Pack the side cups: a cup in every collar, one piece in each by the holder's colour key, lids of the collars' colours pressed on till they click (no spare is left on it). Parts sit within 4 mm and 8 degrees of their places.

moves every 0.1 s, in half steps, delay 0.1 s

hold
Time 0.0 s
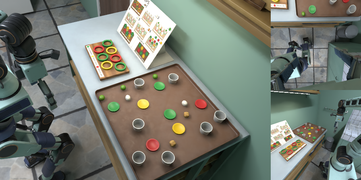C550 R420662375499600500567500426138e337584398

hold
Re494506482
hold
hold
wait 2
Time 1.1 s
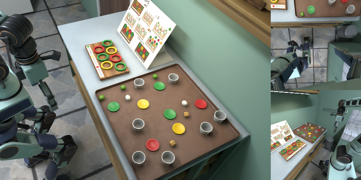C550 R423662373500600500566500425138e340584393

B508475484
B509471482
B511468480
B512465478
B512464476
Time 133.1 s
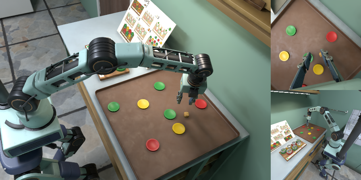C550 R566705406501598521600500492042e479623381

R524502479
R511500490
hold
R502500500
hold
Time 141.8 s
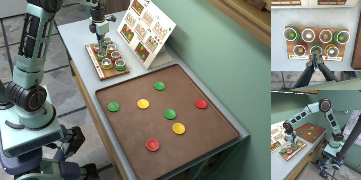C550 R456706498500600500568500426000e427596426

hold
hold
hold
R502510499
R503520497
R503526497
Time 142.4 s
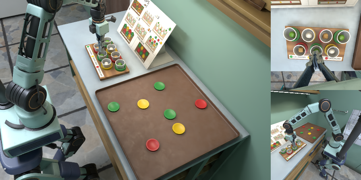C550 R456708497500600500567500426000e427596427

R500524498
R500518500
R500512500
R500508500
R500504500500502500500
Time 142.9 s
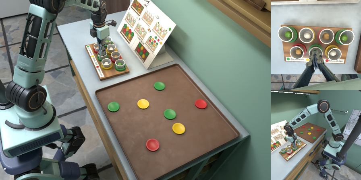C550 R457713497500600500567500426000e428598428

R500504500500516500500
R500504500500530500500
R502502500500538500500
R502502500500540500500
R502504500500540500500
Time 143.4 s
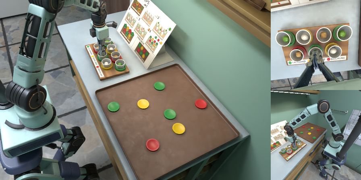C550 R457713497500600500549500413000e426598429

R502502500500538500500
R502502500500538500500
R504502501500540498500
R502502500500540498500
R502502500500538500500
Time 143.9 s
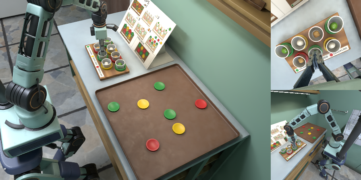C550 R457713497500600500515500401000e424598430

R502502500500538500500
R502502500500536500500
R502500500500522500500
R500494500500508500500
R500486500
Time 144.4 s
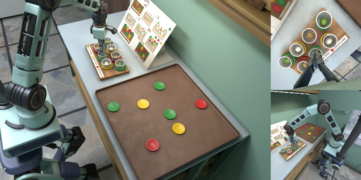C550 R458712497500600500487500401000e423598431

R500478500
R500476500
R500476502
R500484502
R500494500
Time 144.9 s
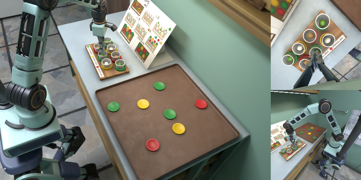C550 R458707497500600500487500401000e422596429

hold
hold
R517500490500498498540
R534500480501496496540
R553500468501494494540
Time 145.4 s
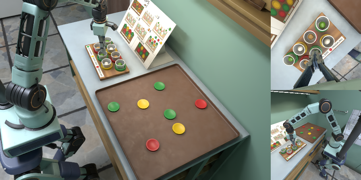C550 R461707495501600500488500401005e422595428

R566498461500492492540
R576498453501488490540
R581498450501486488540
R586498447502486486532
R587498450500486485500
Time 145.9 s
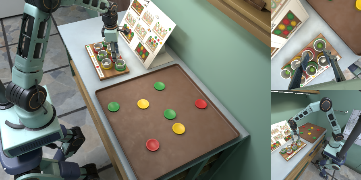C550 R482706483511599502500502400073e427593422

R585498449500486485500
R585500449500486485500
R585498449502486486500
R585498449502484486500
R586498447500484485500
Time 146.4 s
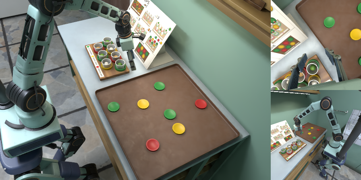C550 R505706469523597505514502401076e432593416

R583498449500486485500
R585498449502488486500
R585498449502488486500
R578498454501490488500
R566500459500492492500
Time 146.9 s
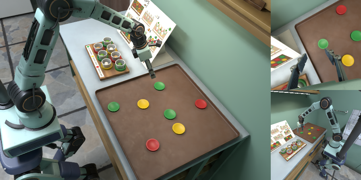C550 R528705455534594510526500403076e440594411

R553500468
R541500475501498496500
R522500485
R510498492
R504498499
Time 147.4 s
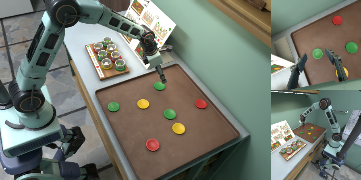C550 R537705449536593511529500404076e445596408

hold
R500500500
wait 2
R500518500
R500536498
R500554498
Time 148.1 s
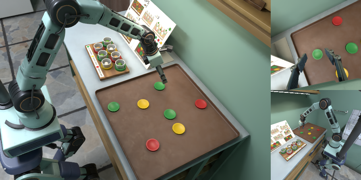C550 R538708449536593511528500404076e447597409

R500562498
R500558500
R500544500
R498526500
R498514500500500500471
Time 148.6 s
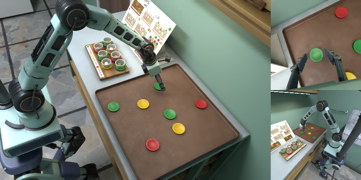C550 R538722449536593511528500404076e452602412

R500506500
R500504500
hold
hold
hold
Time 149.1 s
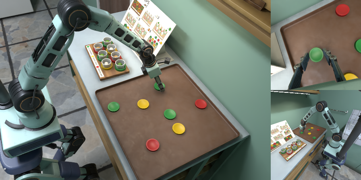C550 R538723449536593511528500404058e452602413

R500482500
R500460500
R499438504500496500500
R494426509500492500500
R480422522500488502500
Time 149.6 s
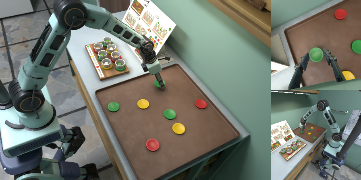C550 R537713450536593512530500405058e447597409

R463426540500482502500
R446448557498478500500
R435472568500478500500
R432492573500478500500
R432500573500476500500
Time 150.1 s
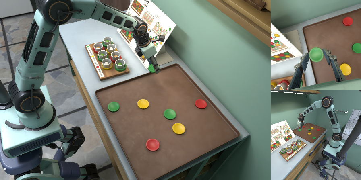C550 R525699463534593517547500411058e438592408

R427506574500474502500
R427504574500474502500
R430504573502474500500
R430504573502472500500
R430504573500472502500
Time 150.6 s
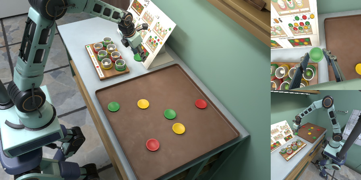C550 R505700483528593525567500426058e434591411

R430504573500474502500
R427504574502474500500
R428504572502474500500
R430504573500476500500
R430504573500476500500
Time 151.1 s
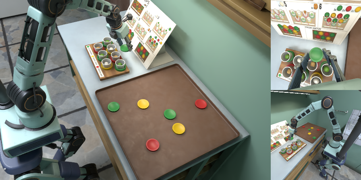C550 R486701503521593531583500444058e432593418

R430504573502478500500
R430502571502480500500
R436504566500482500500
R442504559500486500500
R455502546502492500500
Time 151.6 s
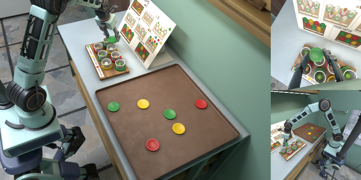C550 R467702522515593534592500461058e430597427

R466500535
R481502520
R491502510
hold
hold
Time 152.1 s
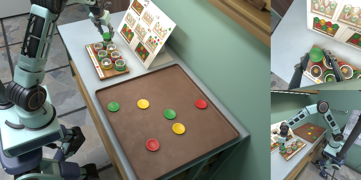C550 R461702529514593535593500463058e428599430

hold
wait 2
R500514502
R500528502
R500530502
R500522500
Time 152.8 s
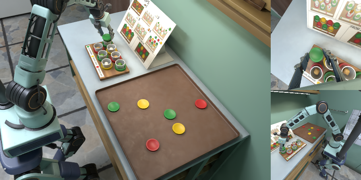C550 R461707529514593535593500463058e429600431

R500518500
R500520500
R500520498
R500518498
R500524498
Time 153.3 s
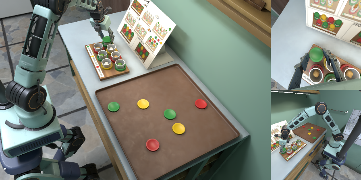C550 R461710530514592536593500463058e429601433

R500528498
R500530498
R500526498496500501500
R500512498
R500494498
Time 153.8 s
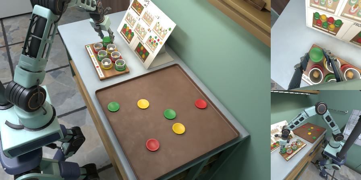C550 R461710530515592536593500463058e429601433

R500478498
R500464500
R498474500
R500490502
hold
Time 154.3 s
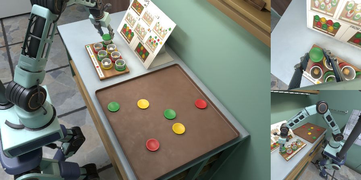C550 R461705529514593535593500463058e429600431

R500500500
hold
hold
R500512502
R499524504
R499524504
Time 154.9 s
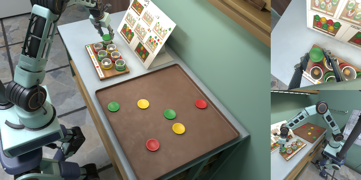C550 R461708530514593534593500463058e429601432

R498514501500500500510
R498508500500500500509
R500506498
hold
hold
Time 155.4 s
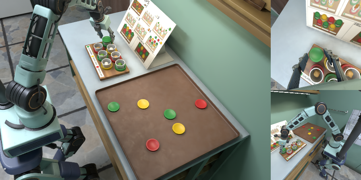C550 R461710530514593535593500463067e429601433

hold
R500480500
R503460495500500500510
R517450475500502500500
R533456453500506500500
R546472431502510500500
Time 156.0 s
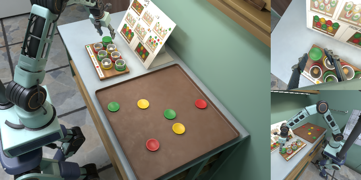C550 R463702526515593534592500462077e429597426

R556488417500514500500
R560498410500516500500
R560502412500518500500
R560504410500518498500
R558504410500518498500
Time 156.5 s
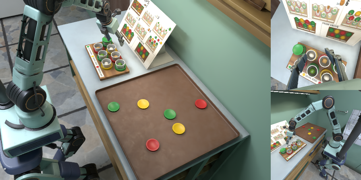C550 R478700503520592533586500449077e429590413

R558504410498520500500
R560504412498520500500
R560504410500522498500
R560504410500522498500
R558502411500520498500
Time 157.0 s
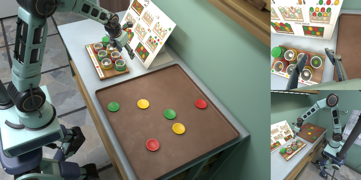C550 R494701479527592530575499434077e428587403

R558504410500522500500
R560504410500522500500
R560504410499522498500
R558504411499522498500
R558504411500522498500
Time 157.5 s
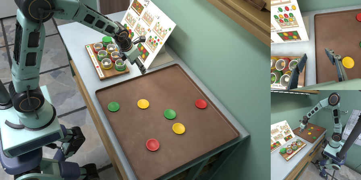C550 R510702454533591524560499420077e430586397

R560504410500520498500
R561504408500520498500
R559504408500522498500
R558504410500522498500
R558504411499520498500
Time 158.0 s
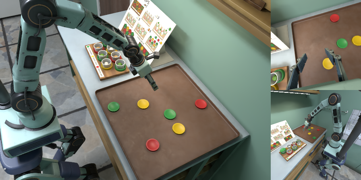C550 R526703430538591518543500410077e435587392

R558504410498518500500
R558504410500518500500
R560504410500518498500
R558504411500516498500
R557504413500516498500
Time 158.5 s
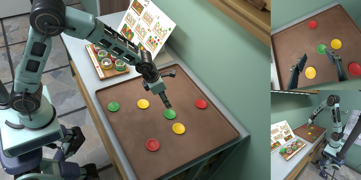C550 R542704405541590512527500404077e444590386

R552504418499514498500
R547504429499510498500
R538502441
R527502457
R517500475
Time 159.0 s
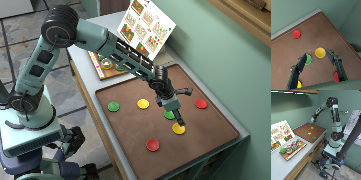C550 R555705386543590508519500402077e452595380

R507502487
R503500497
hold
hold
hold
R500516502500500500493
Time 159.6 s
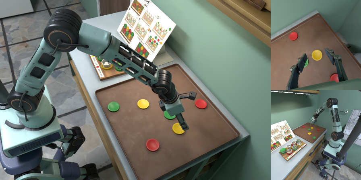C550 R556705383543590508519500402077e452595379

R501536502
R501554502
R500562502
R498556500
R498544500
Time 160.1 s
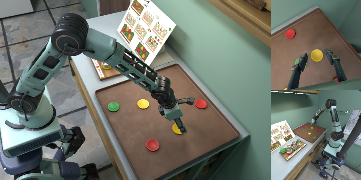C550 R556717384543590508519500402070e459600378

R498528500
R500514500500500500478
R500506500
R502504500
R500502500
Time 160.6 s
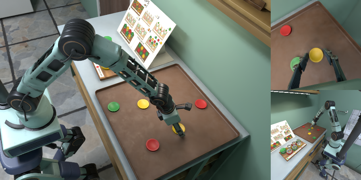C550 R556723384543590508519500402058e461602378

hold
hold
R500480500
R500456500
R497432505500498500500
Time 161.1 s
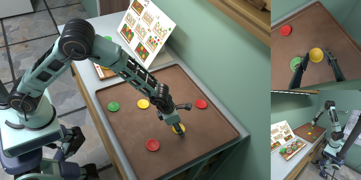C550 R556720384543590508519500402058e459600378

R495422513500496500500
R479420532500492500500
R464428553500490500500
R451452572500488500500
R443478585500488502500
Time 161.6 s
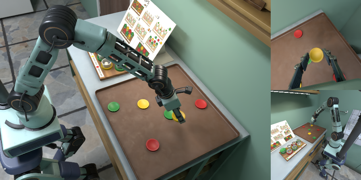C550 R550700393543590511525499403058e445591382

R442494589501488502500
R439500592502486500500
R438502591500486500500
R438504591500486502500
R438502589501486502500
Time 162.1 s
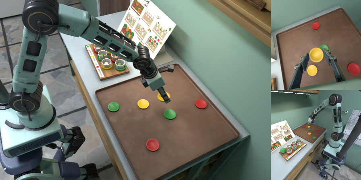C550 R534699417542590515537499407058e435586389

R438504589502484500500
R438502591500484500500
R438502591500484502500
R438502589501486502500
R438504589502484500500
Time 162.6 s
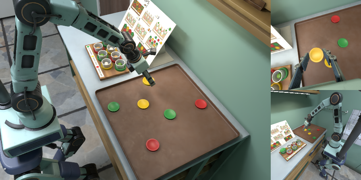C550 R517700442538590521549499413058e428585394

R438504589500484500500
R438502591500484500500
R439502592502486500500
R438502591502486500500
R438502591501486502500
